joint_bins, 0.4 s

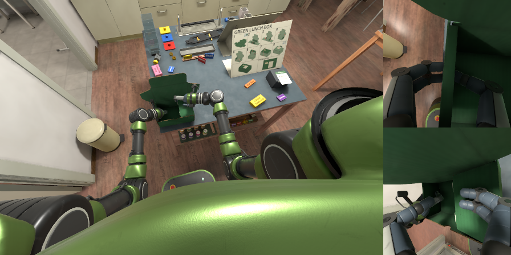R joints 4 2 97 80 -73 82, 575 -70 112, 46 56 -69, -4 -77 -64, 42, tips 0 -30 129, 12 30 131, -12 28 130. L joints -10 4 92 39 -66 79, 593 79 12, 52 -1 -85, -4 -100 -2, 4, tips 0 10 126, 12 -11 129, -12 -11 128. Torso joints 578. Base. Camera 87 -16 821, 40 -10 -91, -26 -97 0

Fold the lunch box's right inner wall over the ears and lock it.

166 137 125 160 88 140 116 128 123 133 128 132 133 128 136 134 128 128 128 128 128 128 0 128 128 128 128 128 128 128 128 128 128 128 128 128
